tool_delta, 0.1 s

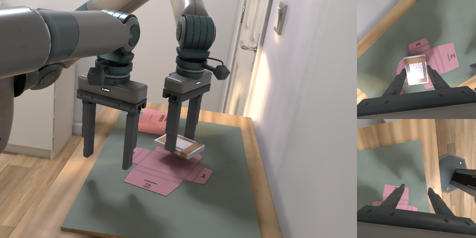R -89 418 767, 1 100 0, -93 1 37, 80. L 63 425 899, 1 100 1, -56 1 -83, 70. Base. Camera 486, 5 38 92, 99 -14 0

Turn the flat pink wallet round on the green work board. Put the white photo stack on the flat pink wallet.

R519522506499501500460 L500537513499500477498 B500500500
